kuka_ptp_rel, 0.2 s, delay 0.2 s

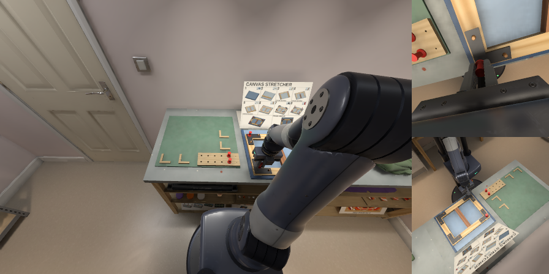R joints 19 21 115 1 45 -20, 360 -103 83, 1 1 -100, 1 -100 -1, 17. Torso joints 519. Base. Camera 18 155 682, 65 2 -76, 2 -100 0

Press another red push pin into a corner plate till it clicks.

PTP_REL {A1 0.06, A2 0.04, A3 0.03, A4 0.00, A5 -0.07, A6 -0.06}
GRIP(0.0)
